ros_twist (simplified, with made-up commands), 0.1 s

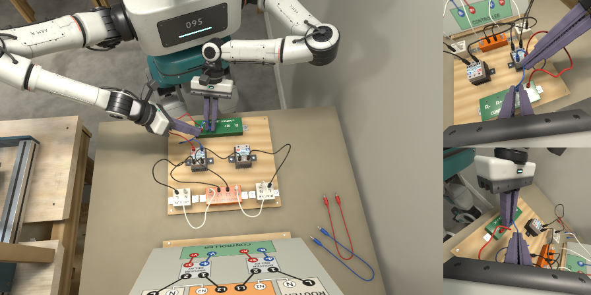R 354 -91 116, 21 68 -71, 88 18 43, 1. L 327 -34 67, 47 -27 -84, -48 -87 1, 11. Base. Camera 780 -145 930, -38 13 -91, 36 93 -2

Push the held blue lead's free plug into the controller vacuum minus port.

right_twist: {linear: {x: 0.000, y: 0.000, z: 0.000}, angular: {x: 0.00, y: 0.00, z: 0.00}}
right_gripper: {position: 0.000}
left_twist: {linear: {x: 0.001, y: -0.004, z: -0.023}, angular: {x: 0.00, y: 0.00, z: 0.00}}
left_gripper: {position: 0.000}
cmd_vel: {linear: {x: 0.000, y: 0.000}, angular: {z: 0.00}}
